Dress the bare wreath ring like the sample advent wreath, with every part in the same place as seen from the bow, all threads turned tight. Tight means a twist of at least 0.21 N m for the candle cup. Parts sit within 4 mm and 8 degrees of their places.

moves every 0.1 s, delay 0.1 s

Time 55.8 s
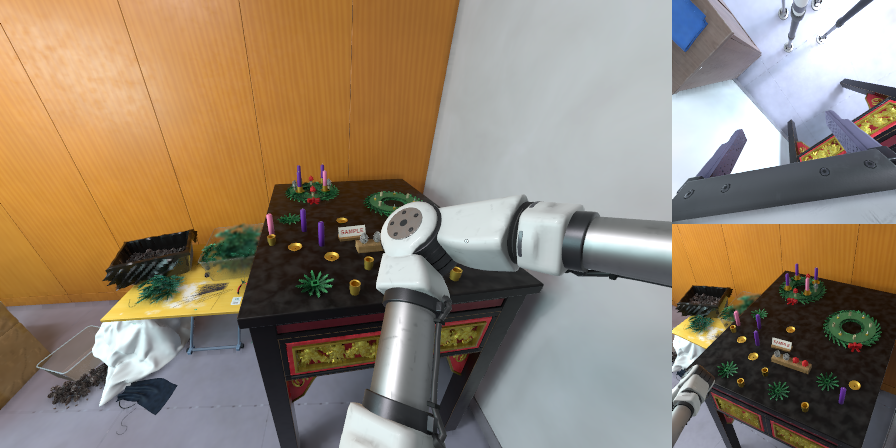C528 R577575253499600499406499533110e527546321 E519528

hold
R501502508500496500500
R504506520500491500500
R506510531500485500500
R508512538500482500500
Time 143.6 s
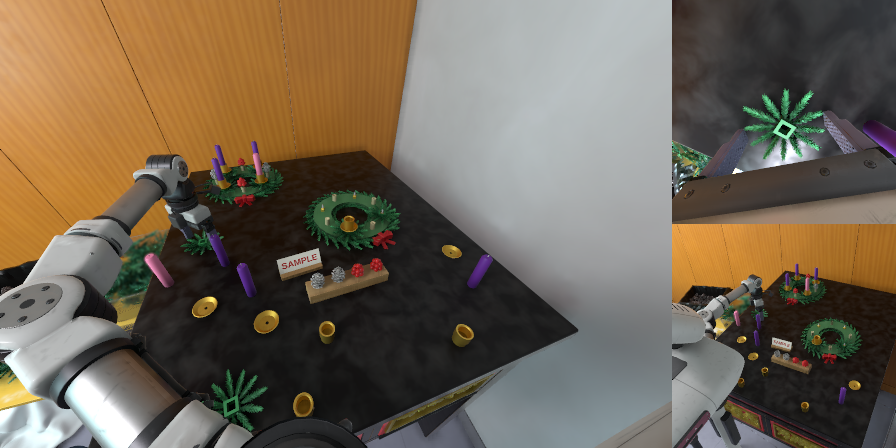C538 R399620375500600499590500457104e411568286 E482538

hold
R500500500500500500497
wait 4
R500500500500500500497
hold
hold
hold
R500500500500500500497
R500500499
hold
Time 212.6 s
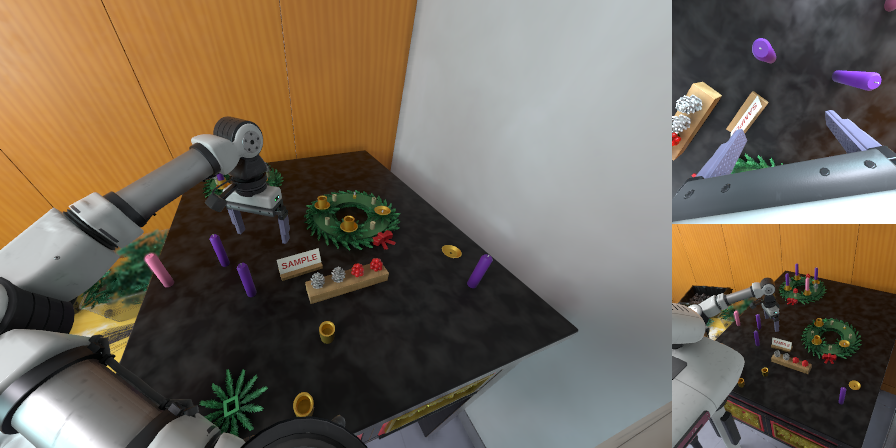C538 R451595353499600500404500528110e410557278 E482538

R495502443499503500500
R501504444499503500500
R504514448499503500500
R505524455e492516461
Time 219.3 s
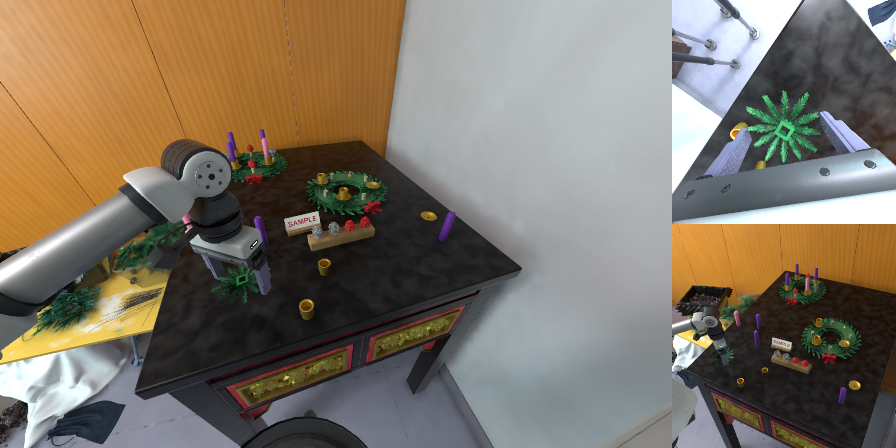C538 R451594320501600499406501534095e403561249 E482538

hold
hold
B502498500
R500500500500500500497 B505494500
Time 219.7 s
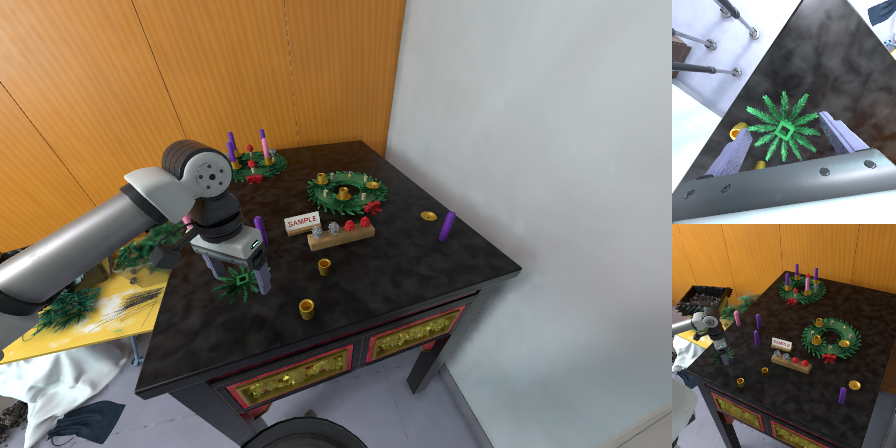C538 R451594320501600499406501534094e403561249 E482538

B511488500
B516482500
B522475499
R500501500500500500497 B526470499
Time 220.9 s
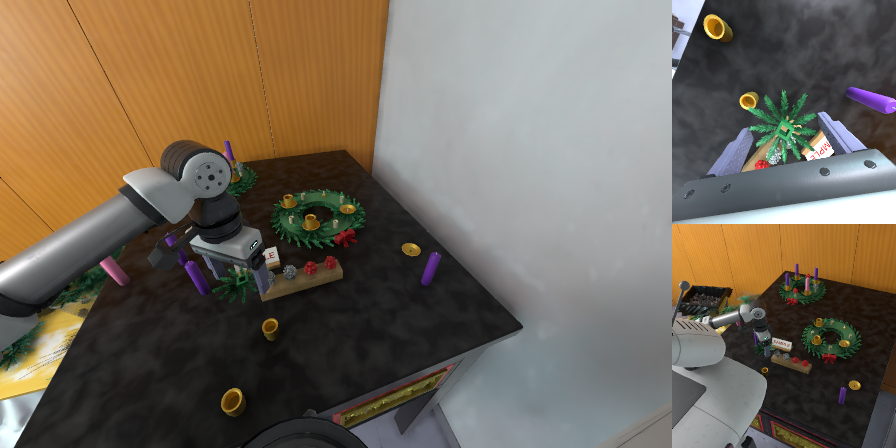C538 R451594320501600499406501534090e401561246 E482538

B531464499
B527468500
B523473500
B518479499
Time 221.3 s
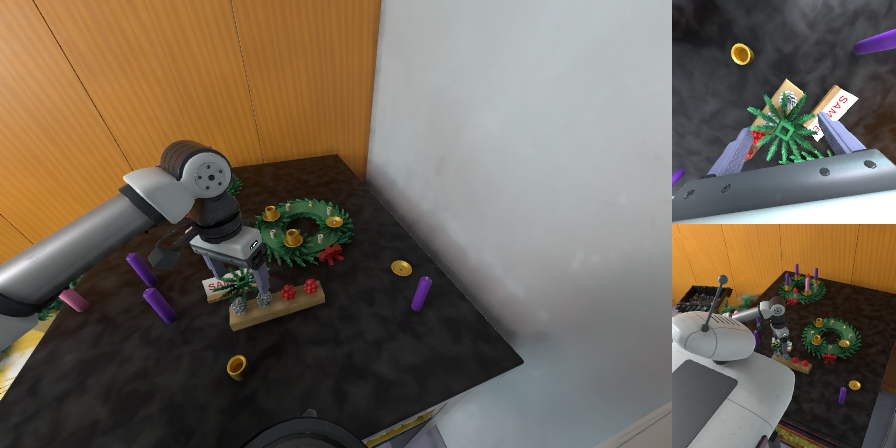C538 R451594320501600499406501534090e402561248 E482538

B513485499
B508492500
hold
hold
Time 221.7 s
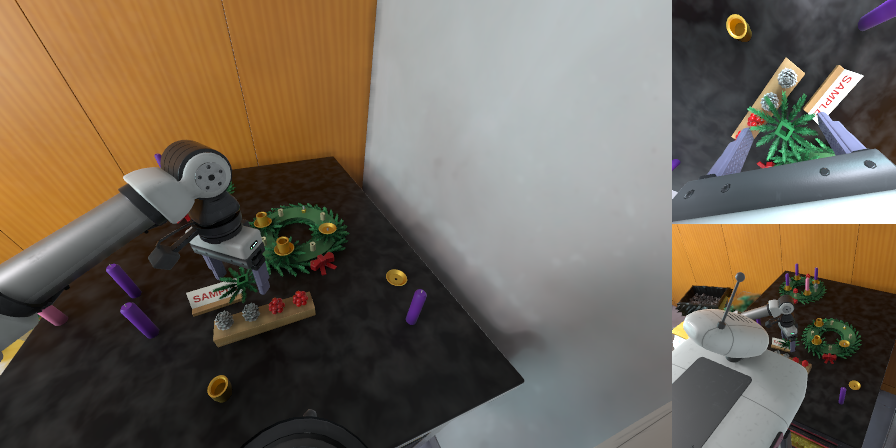C538 R451594320501600499406501534090e402561248 E482538

hold
hold
hold
hold
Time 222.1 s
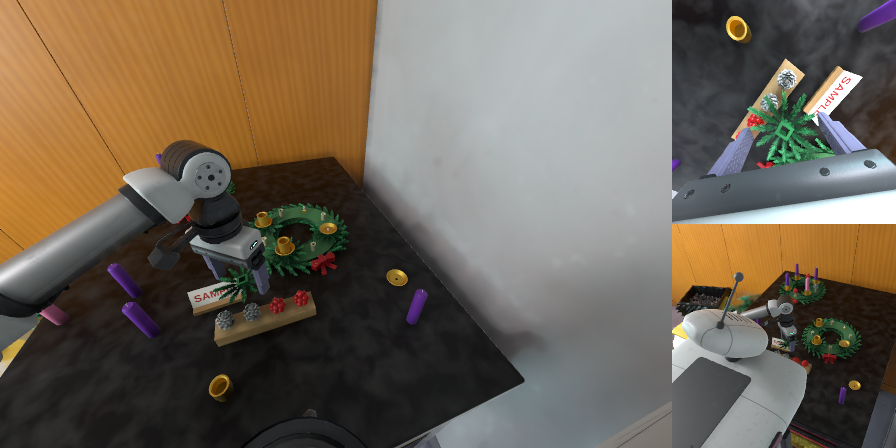C538 R451594320501600499406501534090e402561249 E482538

hold
R503500512500490500500
R505500526500479500500
R508500538500470500500
R509500543500466500500
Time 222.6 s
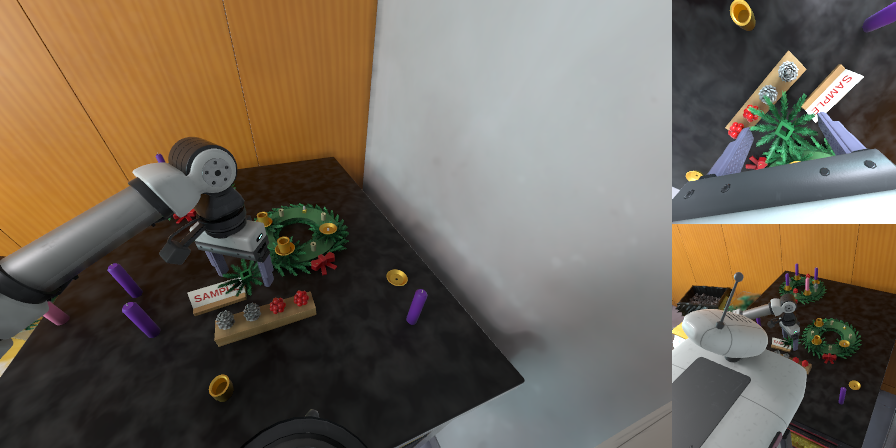C538 R452594325501600499402501520090e404559253 E482538

R510500546500463500500
R510500547500462500500
R510500547501462500500
R509499547501463500500e517491538
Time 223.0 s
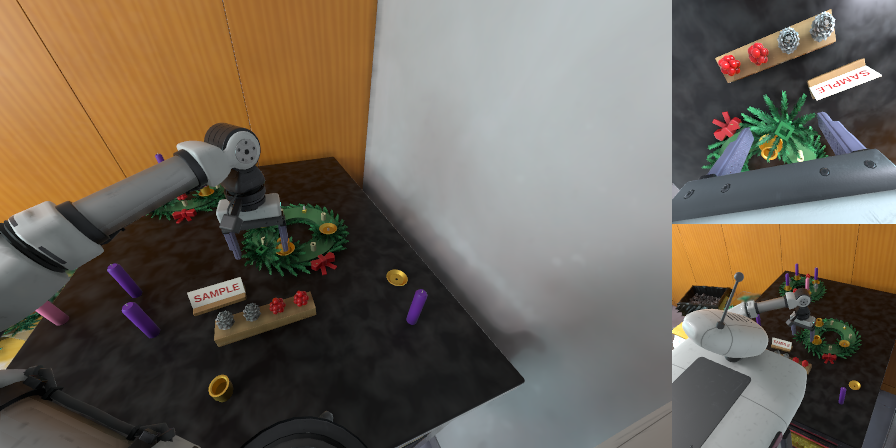C538 R457594345501600498407500463090e411548272 E482538

R509499546501463500500e517499540
R509500547500462500500e519499540
R510501547500462500500
R510500547501462500500
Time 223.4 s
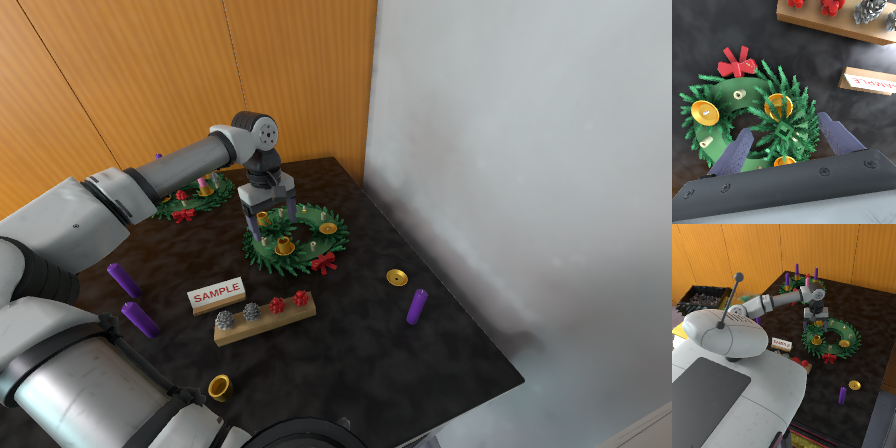C538 R460594365501600498439499421090e419547288 E482538

R510500546501462500500
R509500546501462500500
R510500546500463500500
R510500547500463500500
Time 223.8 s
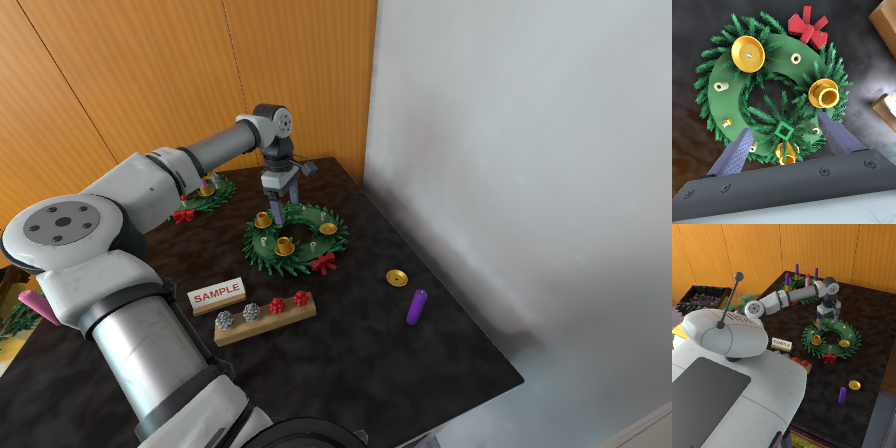C538 R464595381501600499482499402090e428546299 E482538

R510502547501463500500
R509506546501463500500
R508512539501466500500
R506518531500471500500
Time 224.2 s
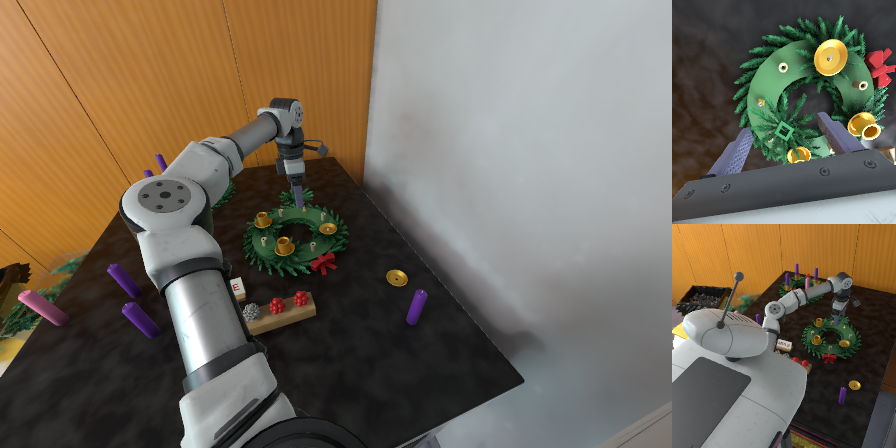C538 R468595400501600499535499406090e443549314 E482538

R504522521500482500500
R502523512
R501516505501499500500
hold
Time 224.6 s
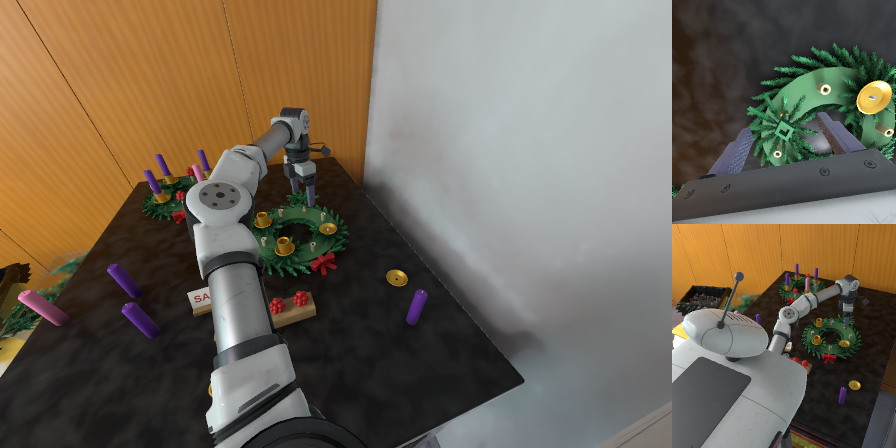C538 R470605410501600499559499419090e452555322 E482538

hold
hold
hold
hold
R500504499
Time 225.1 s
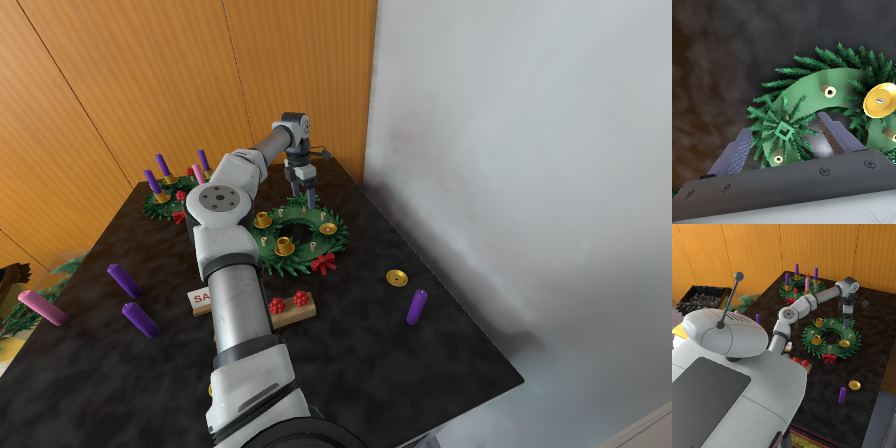C538 R470605410501600500559499419090e451555322 E482538

R501508498500499501500
R501511499
R501511500
R500511500
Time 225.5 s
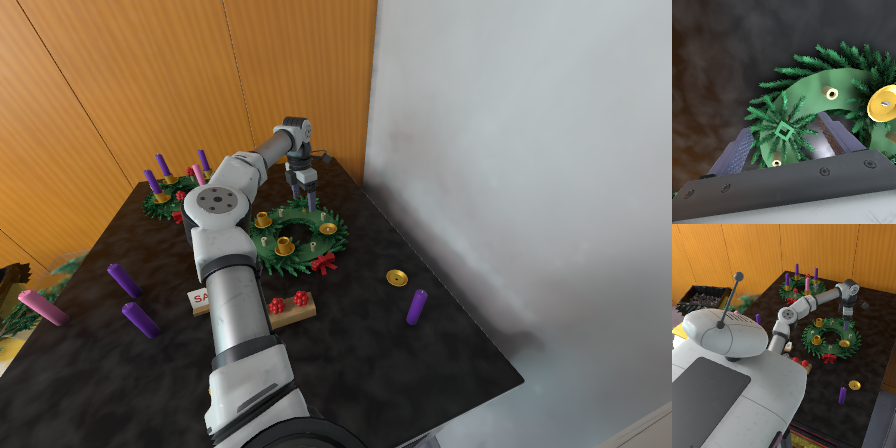C538 R470609410500600500560500420090e450556321 E482538

R500511500
R500511500
R500510500
R499506500
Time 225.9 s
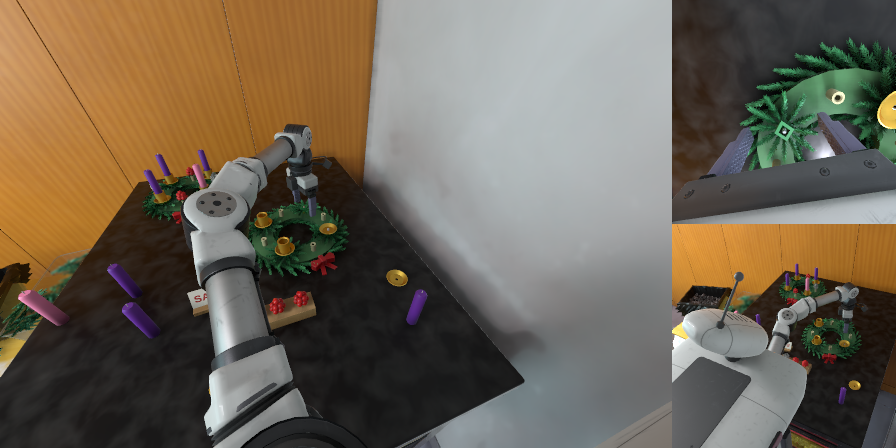C538 R470613410501600500560500420090e449558322 E482538

hold
hold
hold
R500501500499500500520
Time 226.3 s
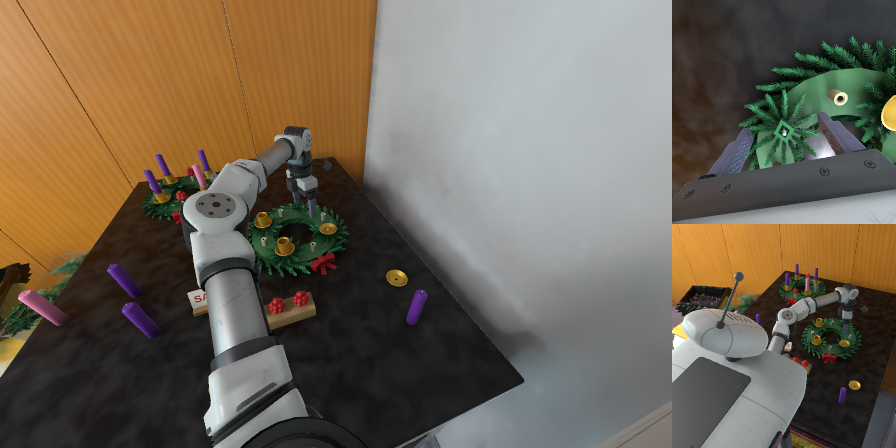C538 R470614410501600500560500420090e449558322 E482538

hold
R500501500
hold
hold
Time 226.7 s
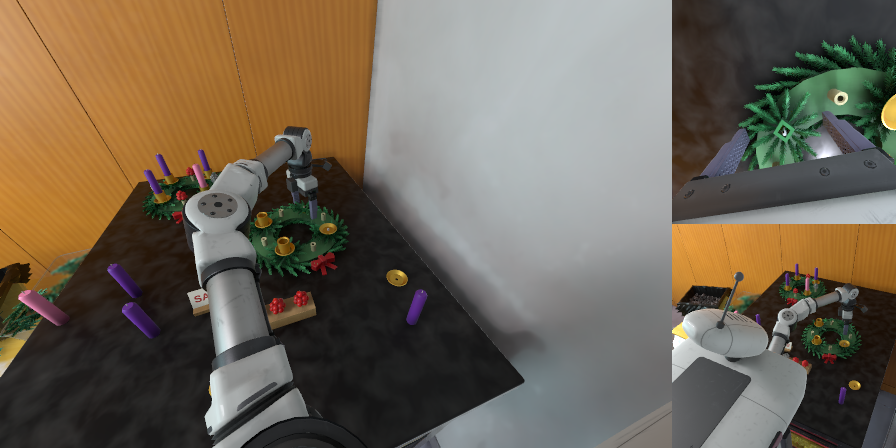C538 R470614410501600499560499420109e450559322 E482538

hold
hold
hold
hold
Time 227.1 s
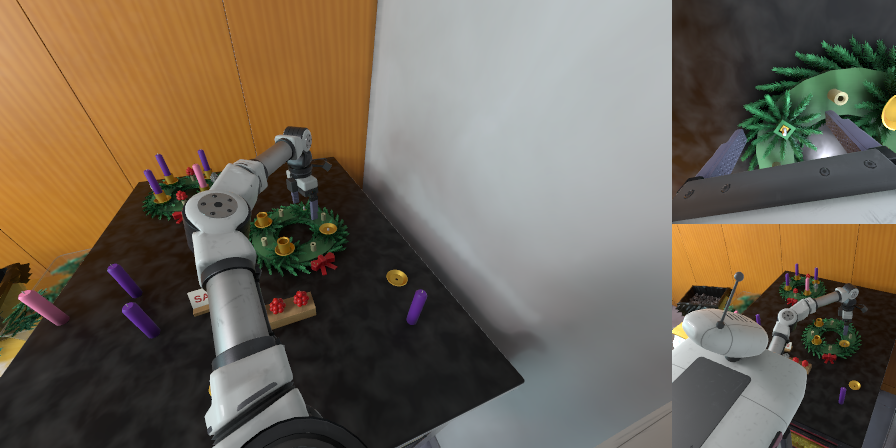C538 R470614410501600499560499420110e450559322 E482538

hold
R500500499
hold
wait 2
R500487500
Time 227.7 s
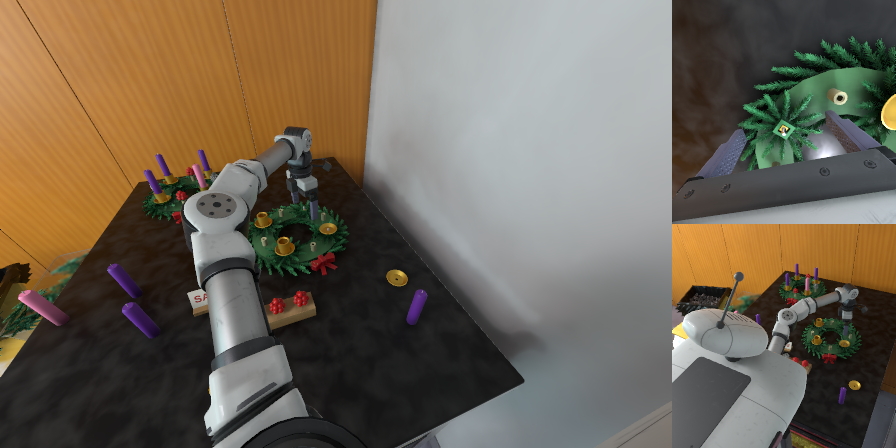C538 R470614409501600499560499420110e449559322 E482538

R500475497500500500460
R502468484501502500460
R503470469500504500460
R503478456500504500500
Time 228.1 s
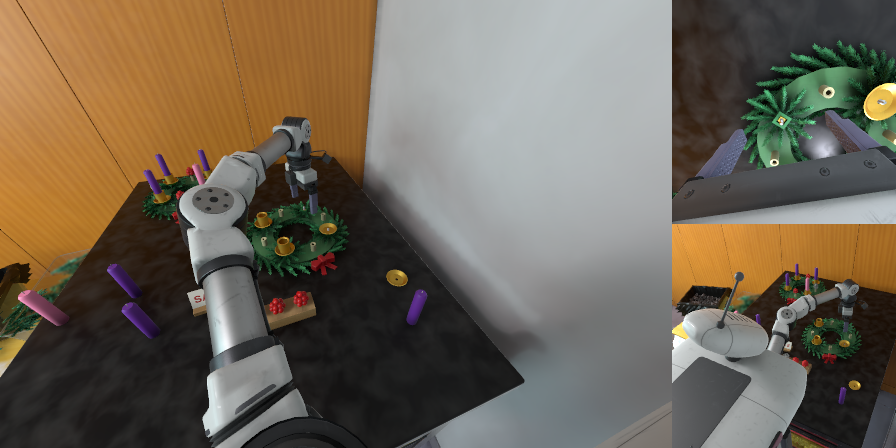C538 R471606407501600500559500419110e448554319 E482538

R504486450499504500460e464488467
R504493447499505500468e462500468
R504496447499505500500e464505469
R504497447499505500500e469500467
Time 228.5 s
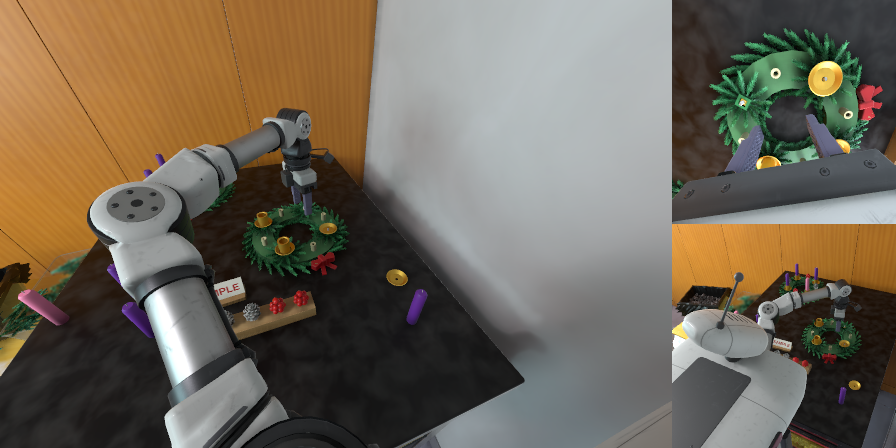C538 R472599388500600500554500416053e434548306 E482538

R505496446499505500500e474495466
R505496446499505500500
R505497446499505500500e477503469
R505497447499505500500e477512472
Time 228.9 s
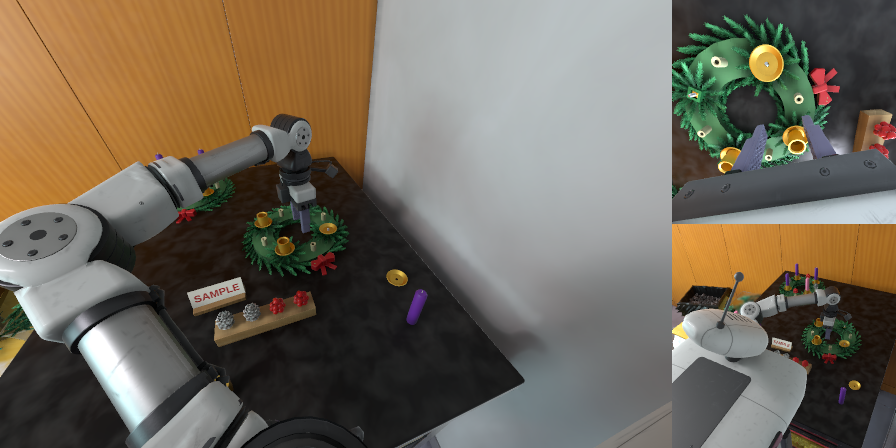C538 R474597366500600500548500412050e422547292 E482538

R504497447499505499500e479510470
R504497447499505500500e483503468
R504497446499505500500
R505498447499504500500
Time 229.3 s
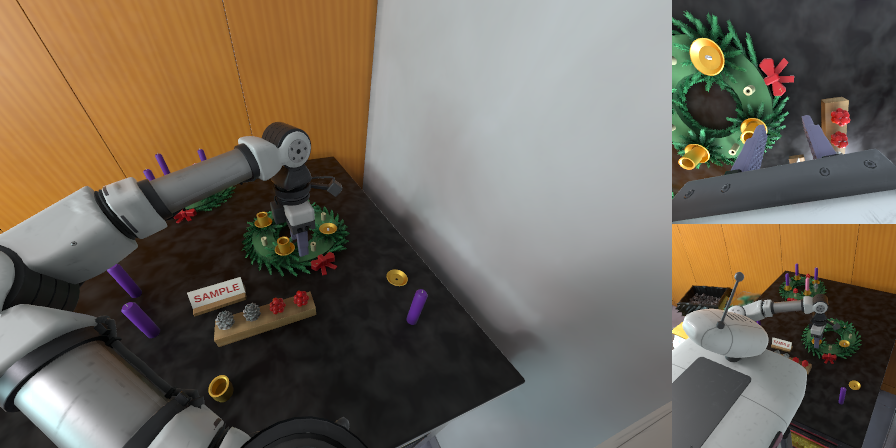C538 R475595344500600500541500409050e414549280 E482538

R504501450499504500500
R503506461499504500500
R502509473499503499500
R502507486499502499500
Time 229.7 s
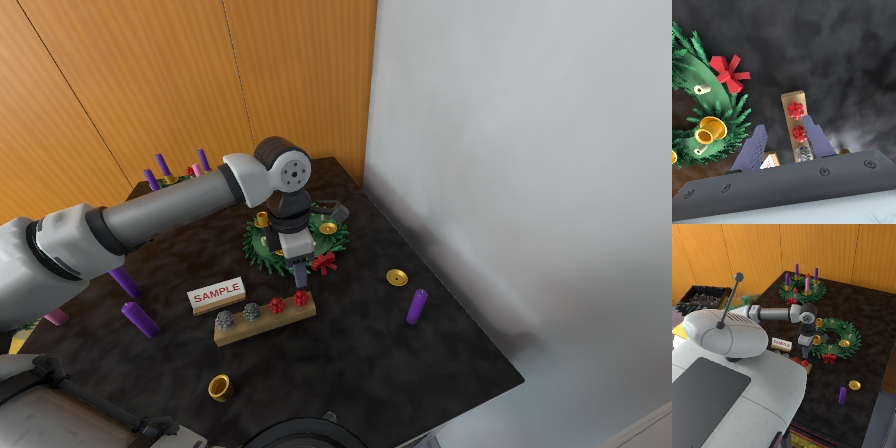C538 R477595325499600500536500407050e409550268 E482538

R501503495
hold
hold
R500508500
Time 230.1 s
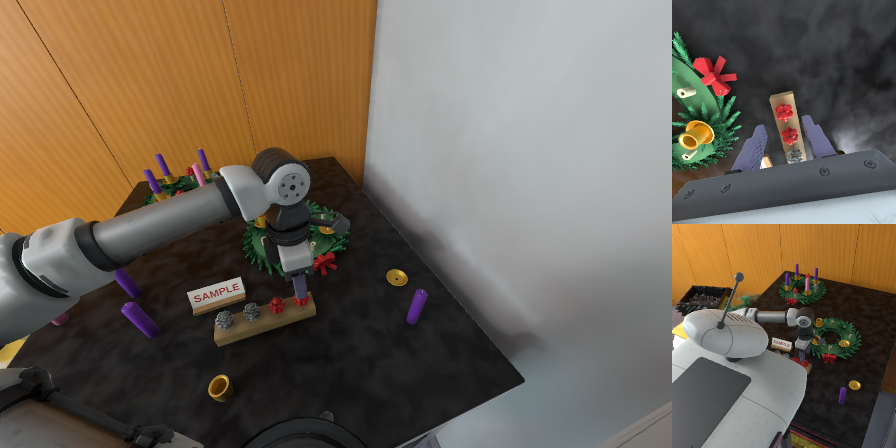C538 R477597321500600499534499406050e408552265 E482538

R501516500
R501523499
R500524500
R500522500
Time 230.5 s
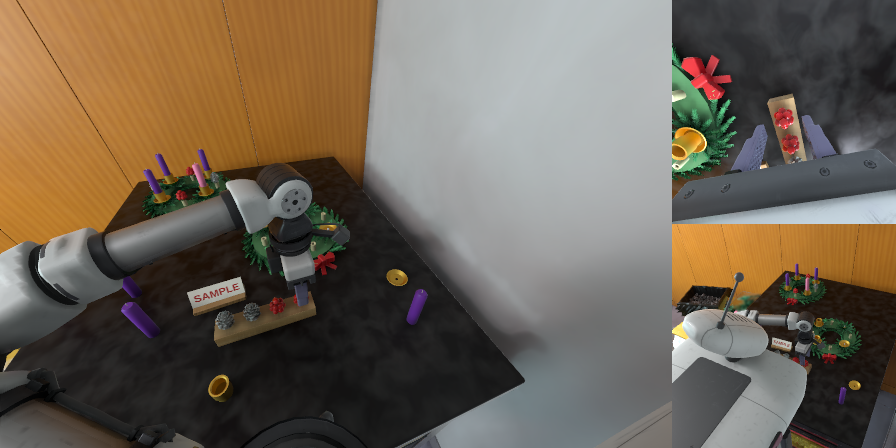C538 R478605321500600499534499406050e407555266 E482538

R500518500
R500510500
hold
R500500500
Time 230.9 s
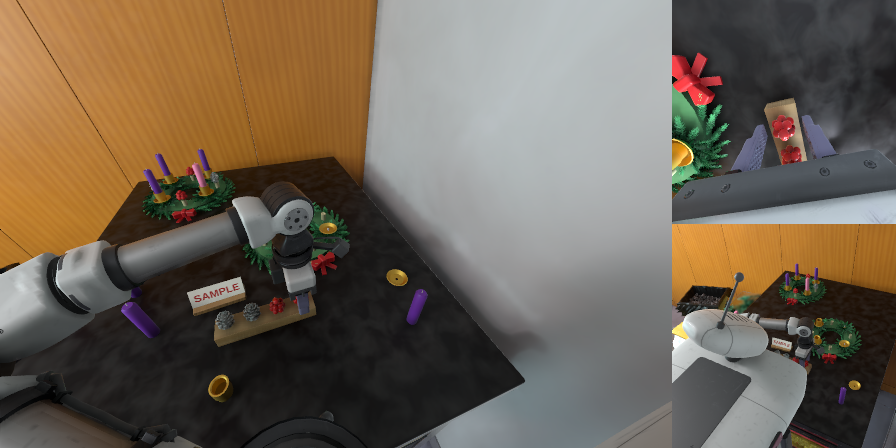C538 R478610321500600499534499406050e406557266 E482538

R500500500500500500494
hold
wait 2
R500500500500500500494
R500500500500500500494
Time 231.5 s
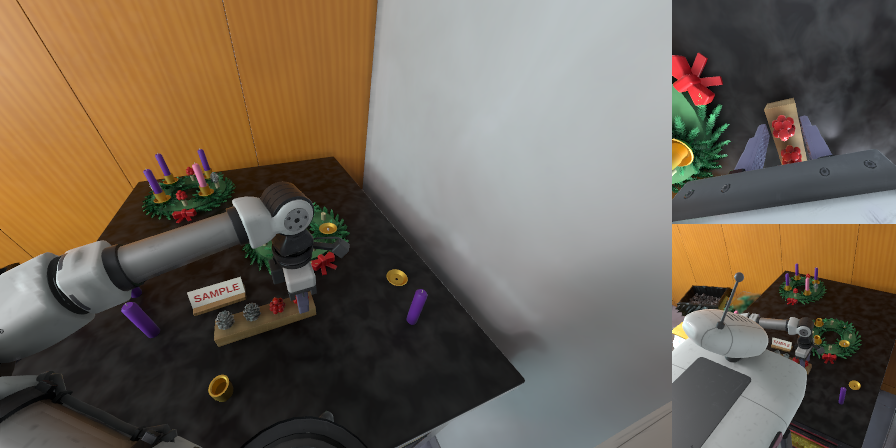C538 R478610321500600499534499406041e406557266 E482538

R500500500500500500494
R500500500500500500494
R500500500500500500494
R500500500500500500494
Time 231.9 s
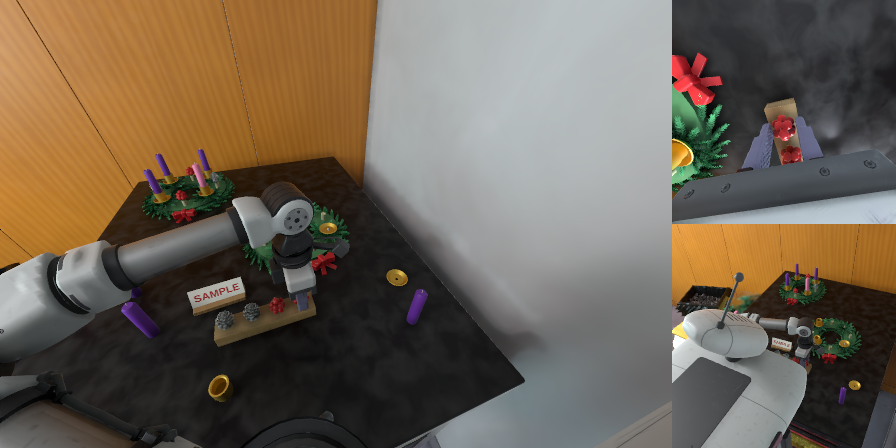C538 R478610321500600499534499406032e406557266 E482538

hold
R500500500500500500494
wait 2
R500486500
R499471502
R497458508
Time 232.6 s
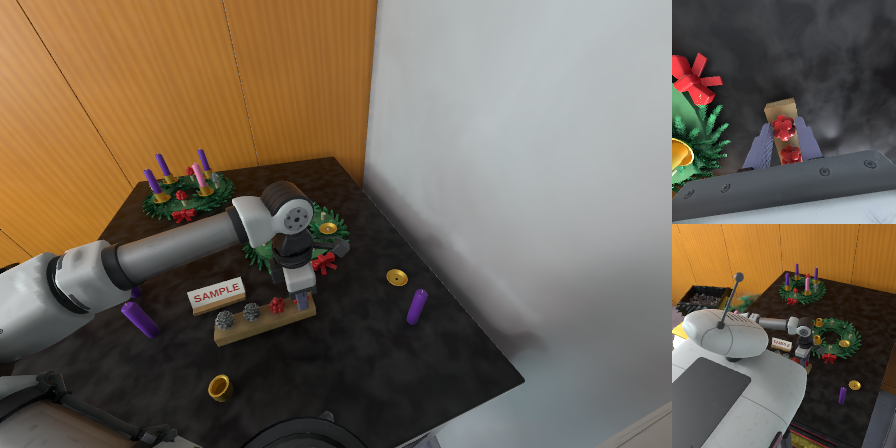C538 R478607321500600499534499406031e407555266 E482538

R495455517
R490462532500497500500
R486475544500495500500
R483488552500494500500
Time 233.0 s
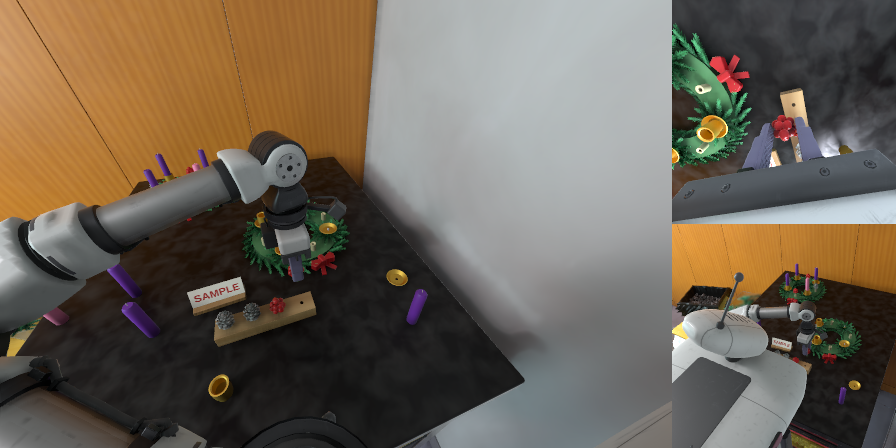C538 R475592328501600499535499406031e410550269 E482538

R483497554500495500500
R483500555500495500500
R482501556501495501500
R482501556501495501500
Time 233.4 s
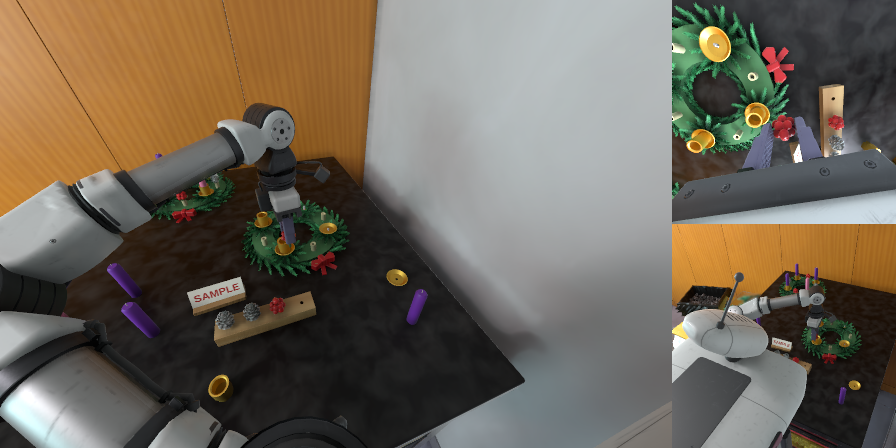C538 R468588353501600498543498410031e416549284 E482538

R482502555501495501500
R482502555501495500500
R482502556501495500500
R482502556501495501500
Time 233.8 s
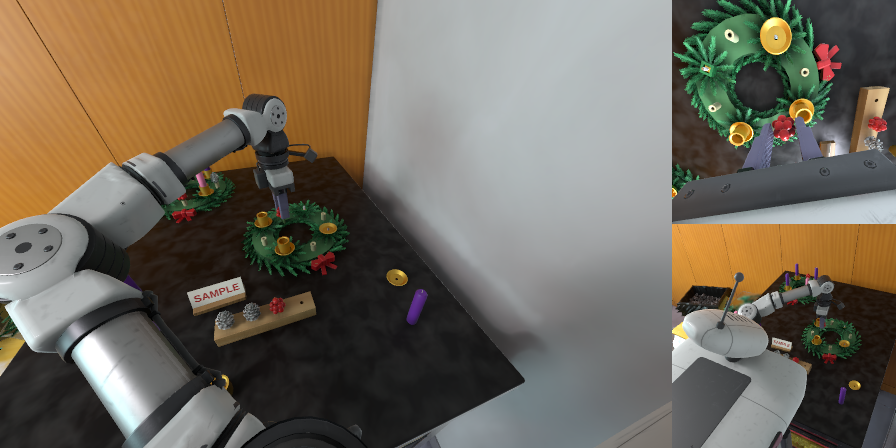C538 R460589375501600498550498413031e425550298 E482538

R483503555501496501500
R484510553501495501500
R485518548501495500500
R489525534
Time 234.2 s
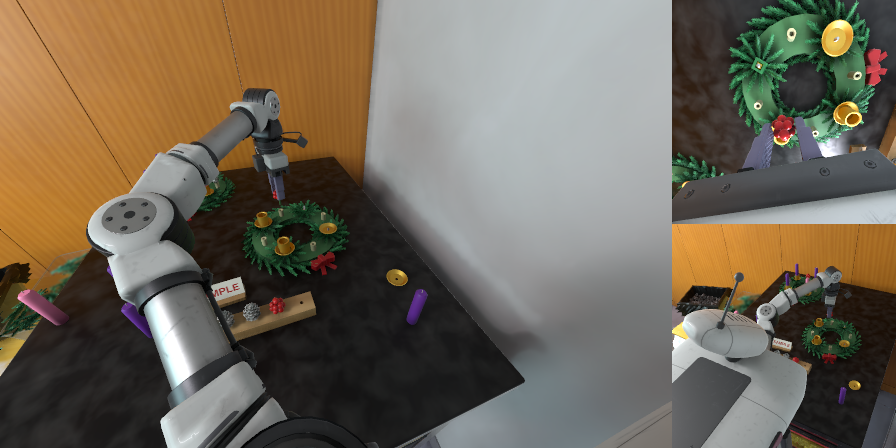C538 R454591397501600498556498417031e439554314 E482538

R493526519501499501500
R497518507
hold
hold
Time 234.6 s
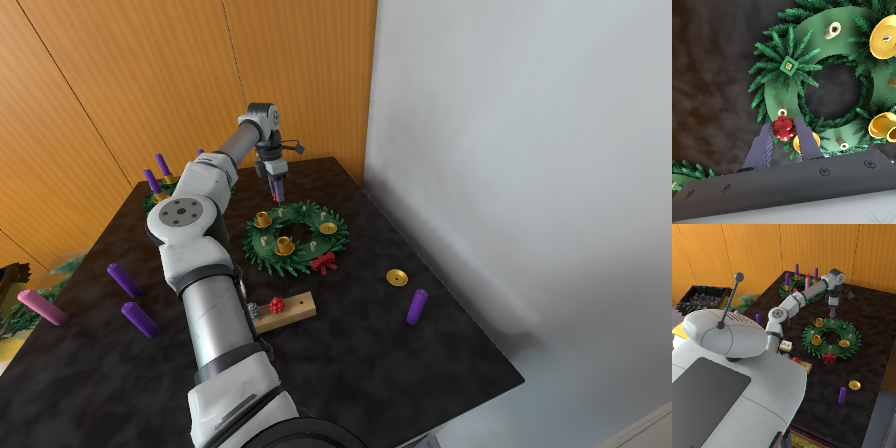C538 R451599404501600499557499418031e442558317 E482538

hold
R500504501
R500508502499500501500
R500511501
